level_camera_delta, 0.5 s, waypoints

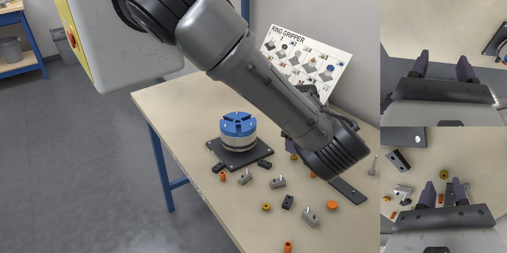R 260 638 749, 0 100 -1, 76 1 65, 38. L -37 469 1132, 0 100 0, 41 0 -91, 60. Base. Camera 698, -7 58 82, 99 11 0

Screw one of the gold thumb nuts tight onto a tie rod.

R499544502501499500500 L500500500 B500500500
